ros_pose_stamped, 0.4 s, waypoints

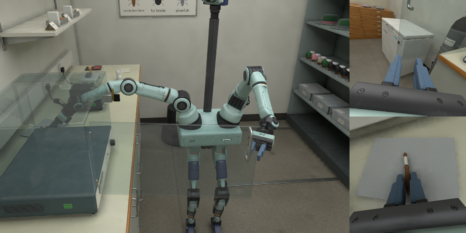R -7 -934 929, -9 -74 -66, -99 11 0, 15. L 647 40 1101, 82 -55 -16, -55 -83 0, 28. Camera 1586 -346 1741, -90 7 -44, 8 100 0
right_pose: {position: {x: -0.0073, y: -0.9338, z: 0.9291}, orientation: {x: 0.608, y: -0.680, z: 0.272, w: 0.307}}
right_gripper: {position: 0.0153}
left_pose: {position: {x: 0.6471, y: 0.0399, z: 1.1012}, orientation: {x: 0.728, y: -0.221, z: 0.622, w: 0.188}}
left_gripper: {position: 0.0278}

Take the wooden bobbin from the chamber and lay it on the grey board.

right_pose: {position: {x: -0.0068, y: -0.9311, z: 0.9345}, orientation: {x: 0.608, y: -0.680, z: 0.273, w: 0.307}}
right_gripper: {position: 0.0357}
left_pose: {position: {x: 0.6470, y: 0.0398, z: 1.1012}, orientation: {x: 0.728, y: -0.221, z: 0.622, w: 0.188}}
